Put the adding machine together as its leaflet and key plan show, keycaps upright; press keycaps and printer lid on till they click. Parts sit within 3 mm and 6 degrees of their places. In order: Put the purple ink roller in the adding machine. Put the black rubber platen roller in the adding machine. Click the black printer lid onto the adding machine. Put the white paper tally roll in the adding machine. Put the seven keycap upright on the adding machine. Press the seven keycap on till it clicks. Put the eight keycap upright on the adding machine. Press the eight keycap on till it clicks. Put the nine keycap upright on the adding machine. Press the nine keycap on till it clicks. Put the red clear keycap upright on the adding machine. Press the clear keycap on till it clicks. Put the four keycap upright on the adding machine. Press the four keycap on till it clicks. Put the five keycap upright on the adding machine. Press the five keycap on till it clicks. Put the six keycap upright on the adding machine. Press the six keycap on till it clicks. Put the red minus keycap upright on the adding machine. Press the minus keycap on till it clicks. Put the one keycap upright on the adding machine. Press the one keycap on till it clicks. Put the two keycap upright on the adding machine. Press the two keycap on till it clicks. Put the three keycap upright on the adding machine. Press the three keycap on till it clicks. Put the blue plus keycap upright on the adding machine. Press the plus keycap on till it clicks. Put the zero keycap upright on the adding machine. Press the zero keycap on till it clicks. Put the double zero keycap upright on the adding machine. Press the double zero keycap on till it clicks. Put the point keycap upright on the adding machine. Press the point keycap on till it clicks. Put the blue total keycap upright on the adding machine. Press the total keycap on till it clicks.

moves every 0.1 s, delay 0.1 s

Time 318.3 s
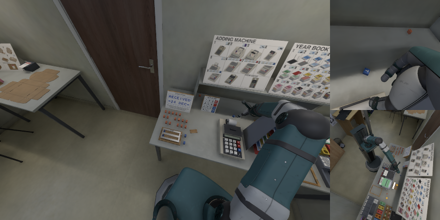C554 R647682369476596515585514550021t515522624i516572625m506543574e595575288

R517540527504491490500
R514532521503493492500
R511523514502495494500
R507515508502497496500
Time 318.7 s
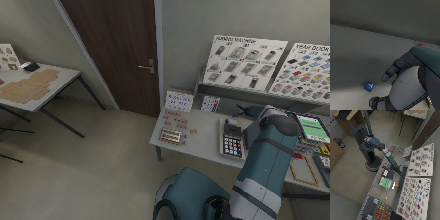C554 R653696379484598515580504560021t515522624i516572625m506543574e598592294

R504508503
R502502501
hold
hold
R502510504
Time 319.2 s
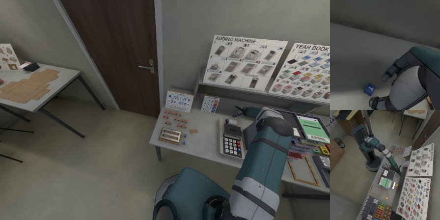C554 R654698380486598516580501561021t515522624i516572625m506543574e599594294

R503519508
R503524509500499500500
R503522509
R502517505
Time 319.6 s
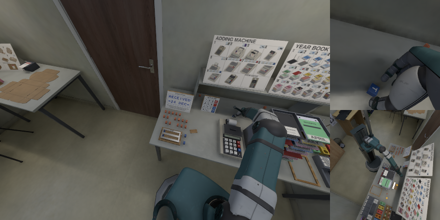C554 R655704382486598516579502561021t515522624i516572625m506543574e599602296

R501512503
R501506501
R500503500
hold
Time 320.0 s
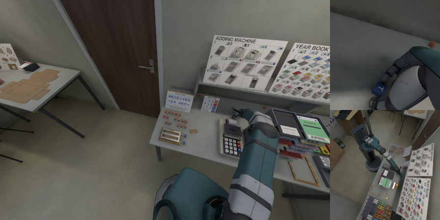C554 R656709384486598516579501561021t515522624i516572625m506543574e600608297

Ri499500500
Rt500505500i499495500
hold
Ri500494500
Rt500503500i501494500
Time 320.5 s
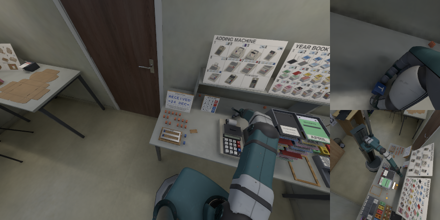C554 R656709384486598516579501561015t515526624i515568626m506543574e600608297

Rt500503500i501494500
Rt500503500i501494500
Rt500503500i500494500
Rt500504500i500494500
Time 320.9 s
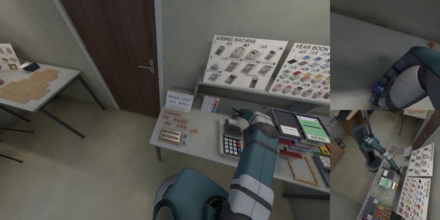C554 R656709384486598516579501561009t515529624i516562626m506543574e600608297

Rt500499500i500497499
Rt500503499i501495498m500500499
Rt500506498i501493497m500500497
Ri501495498
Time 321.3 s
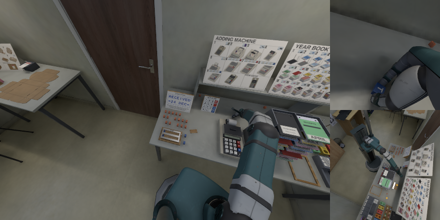C554 R656709384486598516579501561007t515529624i516559625m507543572e600608297

Rt501508499i501495499m500500497
Rm500500497
Rt500505499i500496499m500500497
R500498500t500504499m500500497
R500487500
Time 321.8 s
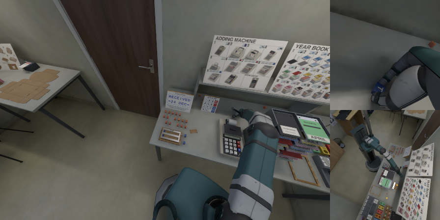C554 R656709384486598516579501561007t515530624i516560626m507544569e600608297

R499473499t500504499
R491459495500498499500
R480453490500497499500
R468455483500495498500i501497499
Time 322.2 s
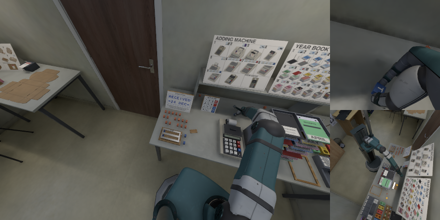C554 R655700383487598516579500562007t515529624i516559625m507544568e598598296

R458463477500494498500
R452475472499494498500i501496499
R449486470499494499500t501506499i501494499
R447496468499495500500m500501499
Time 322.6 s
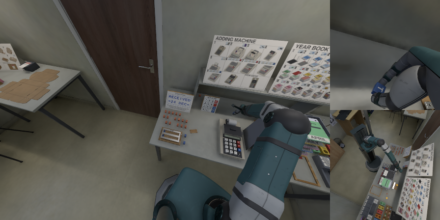C554 R640684375489598516574497567007t515529624i516560625m507544567e591574290

R447504467499495501500t501507498i501493498m500501498
R448513467499496502500t501507498
R451520467498496502500m500500498
R453527468499496502500
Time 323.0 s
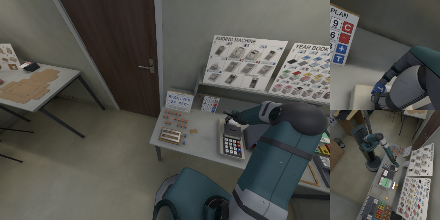C554 R619685361488598515569498572007t515530624i516559626m507545566e583563286

R457531469499497502500
R460534470499497502500t500506499i500494498
R465533473499497502500t501504499i500496499m500500501
R471529478m500500502
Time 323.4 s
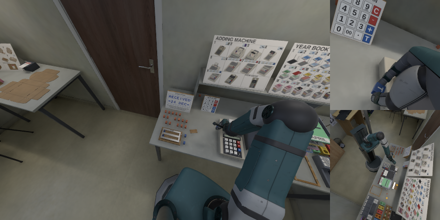C554 R601697348485598513565500576007t515530624i516559626m507544565e579564289

R478523484500498501500t501505499
R487518491m500500502
R495514496
R499508500
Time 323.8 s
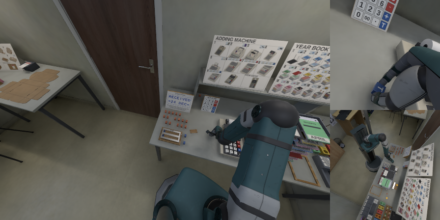C554 R591708341483598513563501577007t516530624i516560626m507544567e578571295

hold
hold
hold
Rt500502499i500497499
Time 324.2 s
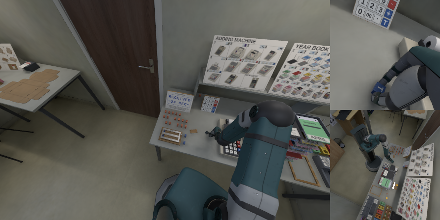C554 R591709341483598513563501577007t516530624i516560626m507544567e578572295

Rt500499500i500499500
Rt500498500i500502500
Rt500496500i500505500
Rt500493500i500511499m500500502
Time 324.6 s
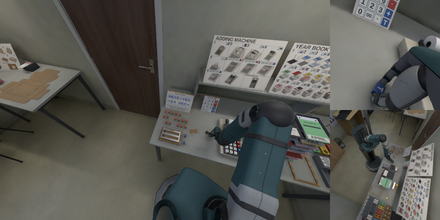C554 R591709341483598513563501577009t516528624i516561626m507544567e578572295

Ri500509499m500499503
Rt500499500i500505500m500499504
Rm499500505
hold
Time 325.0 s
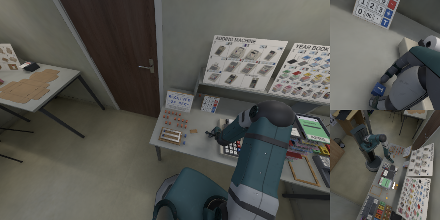C554 R591709341483598513563501577019t515522624i516570625m507543570e578572295

hold
R500489500m500500501
R500476500
R500467500
